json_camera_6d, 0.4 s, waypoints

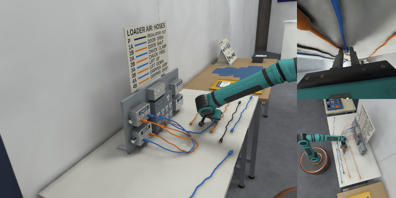R 391 120 1346, 47 42 78, -81 -14 57, 20. Camera 650, -8 -93 -36
{"arm": {"position": [0.391, 0.120, 1.346], "rotation": [-0.350, 0.896, -0.272, -0.810, -0.144, 0.568], "gripper": 0.020}}

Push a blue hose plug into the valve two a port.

{"arm": {"position": [0.397, 0.120, 1.355], "rotation": [-0.350, 0.897, -0.271, -0.813, -0.148, 0.563], "gripper": 0.020}}
